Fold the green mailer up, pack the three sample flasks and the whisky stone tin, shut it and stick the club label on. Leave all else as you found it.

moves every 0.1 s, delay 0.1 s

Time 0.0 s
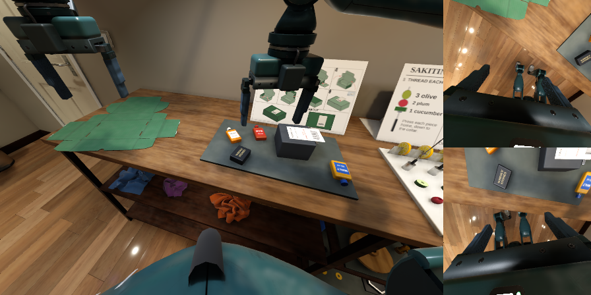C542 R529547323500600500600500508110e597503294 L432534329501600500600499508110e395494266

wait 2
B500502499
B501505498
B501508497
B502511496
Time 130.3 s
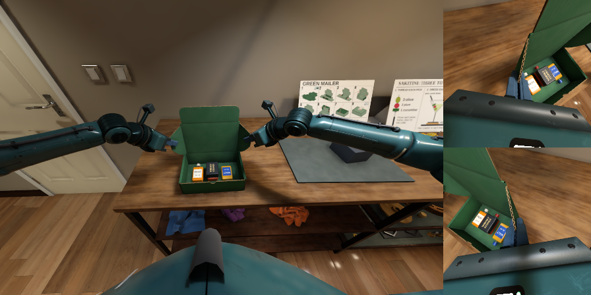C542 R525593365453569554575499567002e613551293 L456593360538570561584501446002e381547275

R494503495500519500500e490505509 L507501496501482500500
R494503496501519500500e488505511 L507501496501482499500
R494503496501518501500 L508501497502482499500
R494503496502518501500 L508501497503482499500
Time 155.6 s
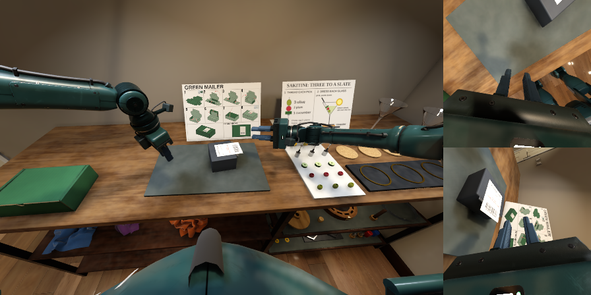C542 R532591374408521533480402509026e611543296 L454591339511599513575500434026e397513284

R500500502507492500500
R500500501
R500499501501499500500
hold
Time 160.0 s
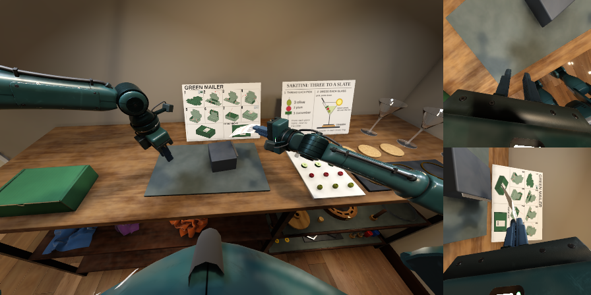C542 R533583369448527581478404517000e620567278 L454591339511599513575500434026e397513284

R499500498499518499500
R499502497499518499500
R499504496499518498500
R499507496499518498500
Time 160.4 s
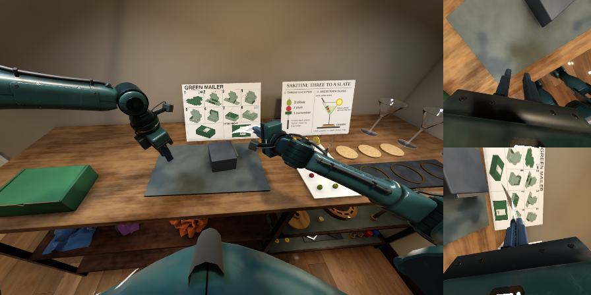C542 R532583368472528592481405524000e613578280 L454591339511599513575500434026e397513284

R498508496499518499500
R498509496499518498500
R498509496499518498500
R498509496499518498500
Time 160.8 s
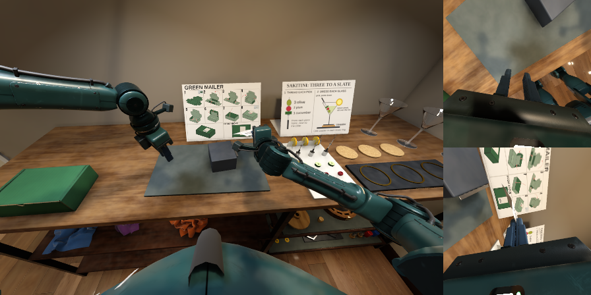C542 R532586366499530595486405529000e601587285 L454591339511599513575500434026e397513284

R499508496499516499500
R499504498499509499500
R500501499
hold
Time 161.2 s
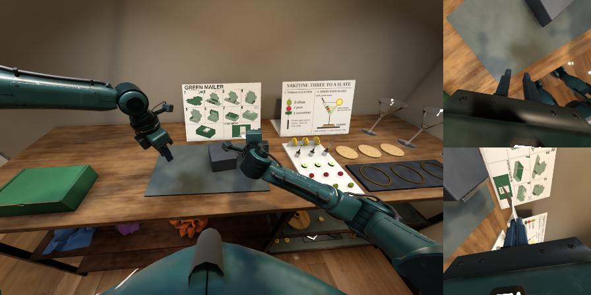C542 R531589365516531594490406533000e590592288 L455591339511599513575500434026e397513284

hold
hold
B500502500
B499504500
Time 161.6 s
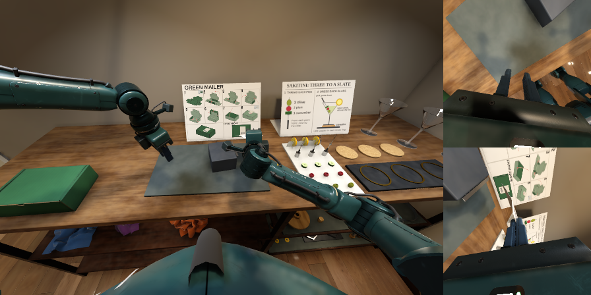C542 R531589365516531594490406533000e590592289 L454591339511599513575500434026e397513284

B499506499
B498507499
B498509498
B498512498
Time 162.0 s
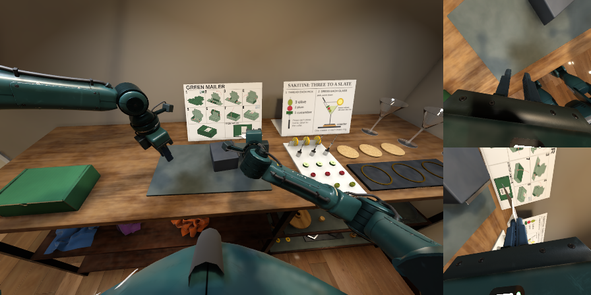C542 R531589365516531594490406533000e590592289 L454591339511599513575500434026e397513284

B497514498
B497516498
B497518497
B496520497
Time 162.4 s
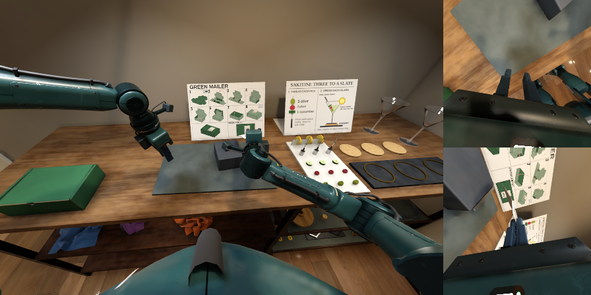C542 R531589365516531594490406533000e591592289 L454591339511599513575500434026e398513284

B495521497
B495523497
B495525496
B495527496
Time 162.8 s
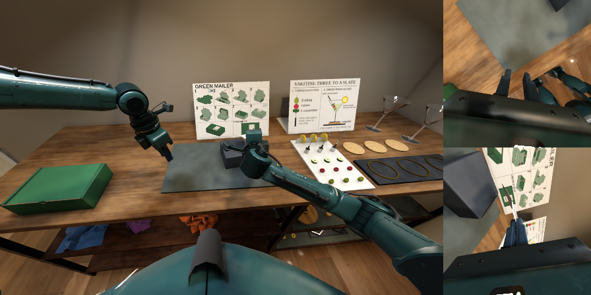C542 R531589365516531594490406533000e591592289 L454591339511599513575500434026e398513285

B495528496
B494529495
B494531495
B494533495
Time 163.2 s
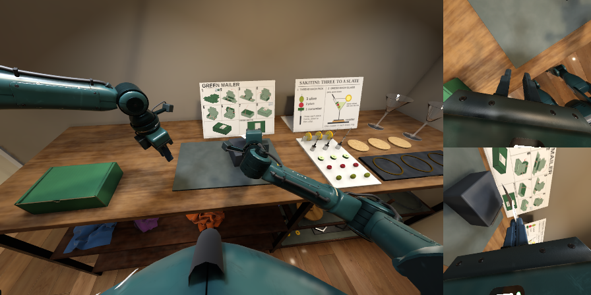C542 R531589365516531594490406533000e591592289 L454591339511599513575500434026e398513284

B493534495
B493535495
B493535495
B493536494
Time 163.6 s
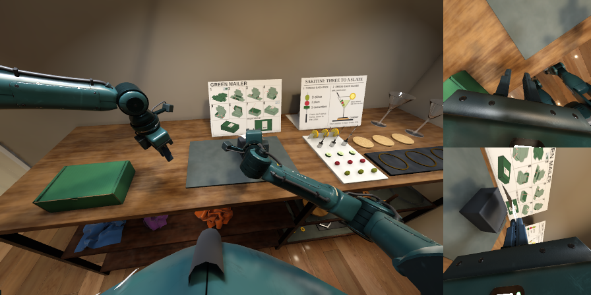C542 R531589365516531594490406533000e592592289 L454591339511599513575500434026e398513285

B493537494
B492538494
B492539495
B492540494
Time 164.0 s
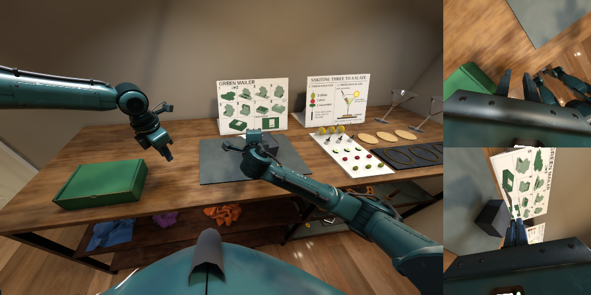C542 R531589365516531594490406533000e592592289 L454591339511599513575500434026e399513285

B492540494
B492540494
B492540494
B492540494
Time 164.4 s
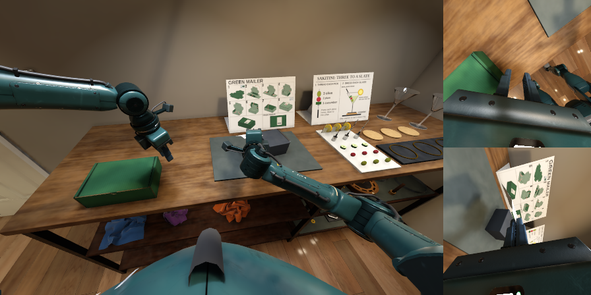C542 R531589365516531594490406533000e592592289 L454591339511599513575500434026e399513285

B493540494
B493540494
B492540494
B492539494
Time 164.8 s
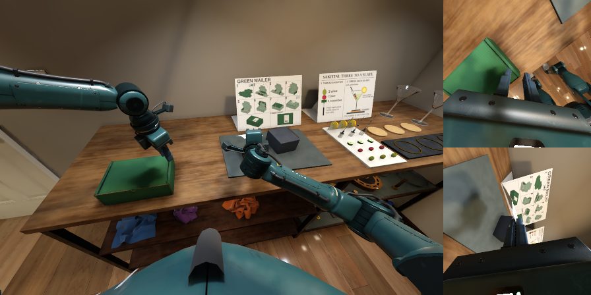C542 R531589365516531594490406533000e592592289 L454591339511599513575500434026e399513284

B492538494
B492538494
B493538495
B493537495
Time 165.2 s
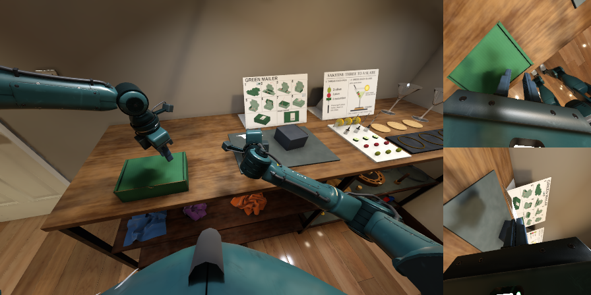C542 R531589365516531594490406533000e592592289 L454591339511599513575500434026e398513284

B493535495
B493534494
B494533495
B494532495
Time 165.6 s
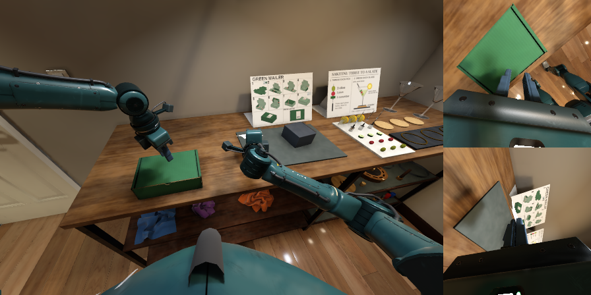C542 R531589365516531594490406533000e592592289 L454591339511599513575500434026e398513285

B494531495
B494530495
B494528496
B494526496
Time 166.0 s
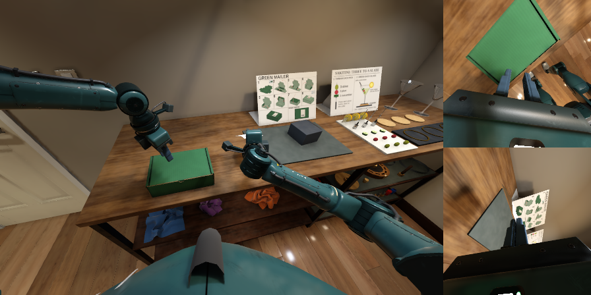C542 R531589365516531594490406533000e591592289 L454591339511599513575500434026e398513285

B495525497
B496523497
B496521497
B496519497
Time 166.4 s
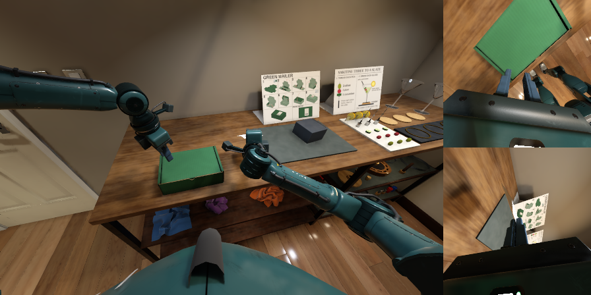C542 R531589365516531594490406533000e591592289 L455591339511599513575500434026e398513284

B496518497
B497516497
B498514498
B498511499
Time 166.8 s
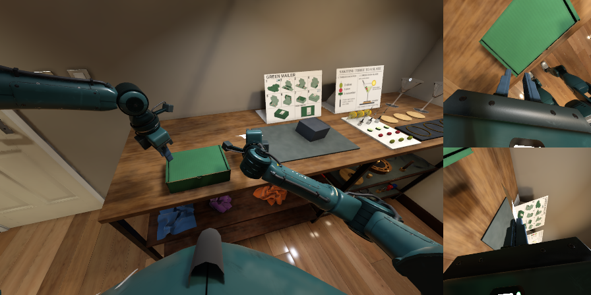C542 R531588365516531594490406533000e591592289 L455591340511599513575500434026e398513284

B498509499
B498507499
B499506499
hold
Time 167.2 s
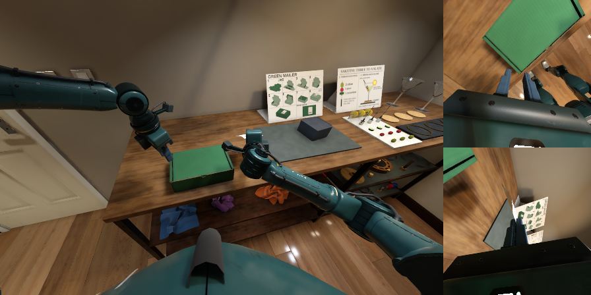C542 R531589365516531594490406533000e590592289 L454591339511599513575500434026e397513284

hold
hold
hold
hold
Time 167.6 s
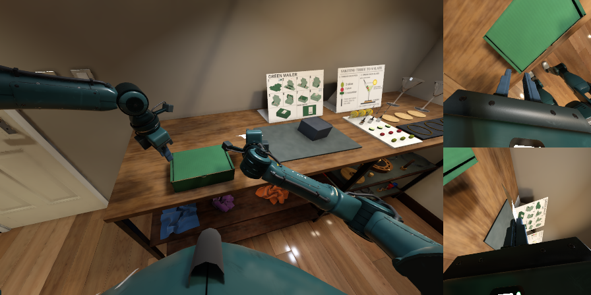C542 R531589365516531594490406533000e590592289 L454591339511599513575500434026e396513284

R496501499 L500501502500501500474
R480504495501500500500 L505505510499506502500
R463508490502501501500 L510509519498512503500
R454509488502501501500 L512511524498515504500
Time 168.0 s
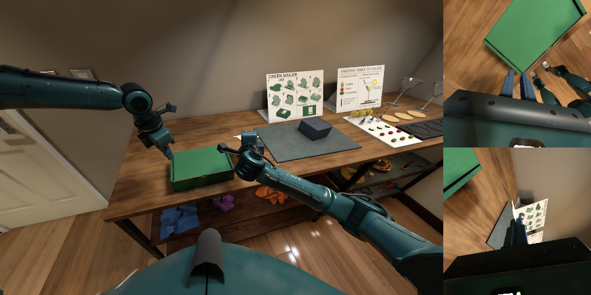C542 R525590363516530594490406532000e587593289 L456592343510599511571501429010e398514286

R452509488503501501500 L512511524499515504500
R453508488 L512510523499515504500
R454509487502500500500 L512511523498515504500
R453509488503500501500e459503501 L512511524499515504500
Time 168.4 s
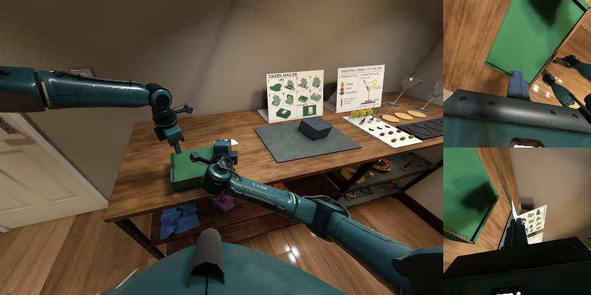C542 R505594358517527595492404529000e568598291 L461597353506600506552502415000e409519295

R455511488e460501499 L511511524499515504500
R464515491502500501500 L511510523499515504500
R476522493 L511509520499513504500
R489525494 L507506513500508503500
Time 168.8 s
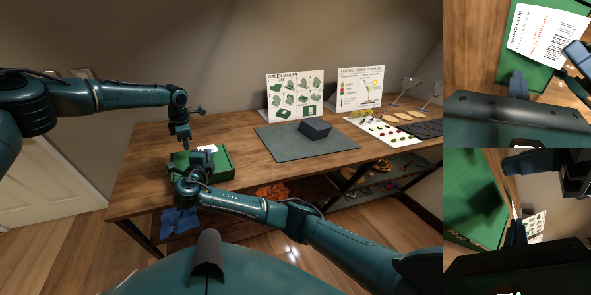C542 R487600353518523596493403525000e552600290 L466602363501600503531502405000e421526303

R498525494 L503503506500503501500
R502522491 L500501502500501500500
R503519490 L500500500
R502511494
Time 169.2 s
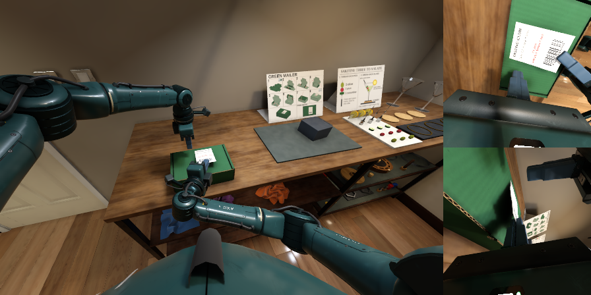C542 R486610350517524596493403525000e550603286 L467603366500600502526502404000e427530305

R501504498
hold
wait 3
L501499500
hold
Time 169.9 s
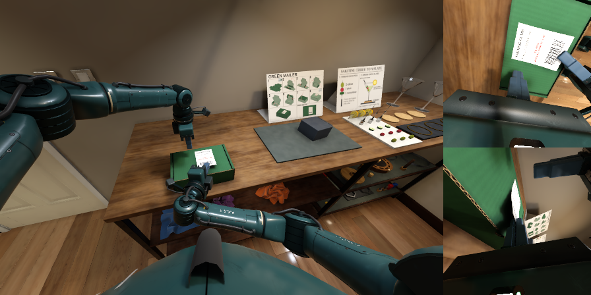C542 R486612349517524596493403525000e551604284 L467603366500600502526502404000e426529305

hold
hold
L512505504e514502503
L525510507
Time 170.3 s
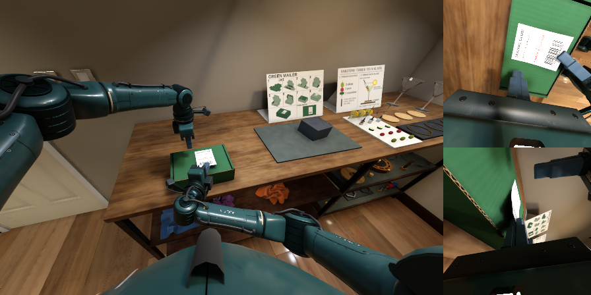C542 R487612349517524596493403525000e551604285 L468603366500600502527503404000e427529305

L531512509
L527513509
L518516505
L508519502
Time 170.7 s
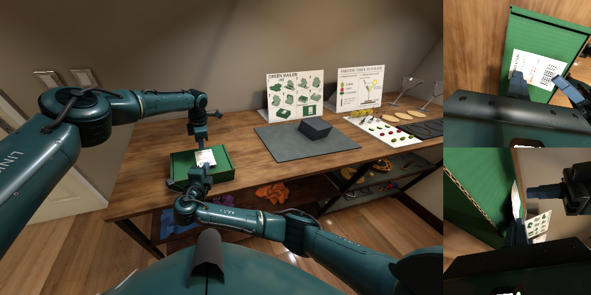C542 R486612349517524596493403525000e551604284 L480608370499600502526502404000e439535307

L502518501
R500500500500501500510 L500515501
R500500500500501500509 L500508500
hold
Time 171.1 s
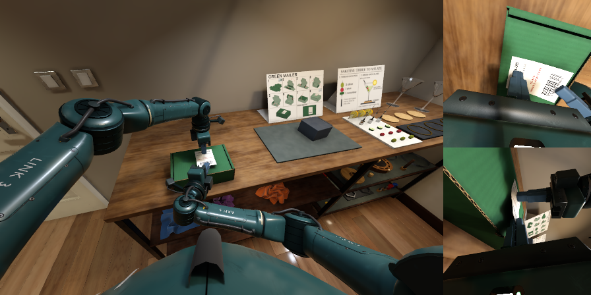C542 R486612349518524596494403525005e551604285 L481614370500600502526502404000e443540308

hold
R501499498500499500522
R502494488500498500500
R507488481499497500500 L501504500
